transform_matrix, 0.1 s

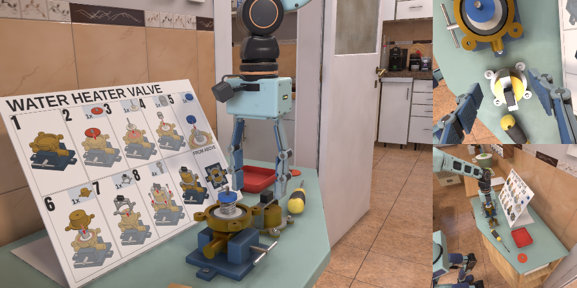R 456 129 937, 0 0 -100, 99 -13 0, 71. Base. Camera 240 718 1157, 44 -87 -23, -90 -44 -3
matrix: 0.132 0.991 0.003 0.456 0.991 -0.132 0.003 0.129 0.004 0.002 -1.000 0.937; gripper: 0.071
base: 0.000 0.000 0.000

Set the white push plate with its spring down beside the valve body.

matrix: 0.132 0.991 0.000 0.463 0.991 -0.132 0.004 0.170 0.004 -0.001 -1.000 0.970
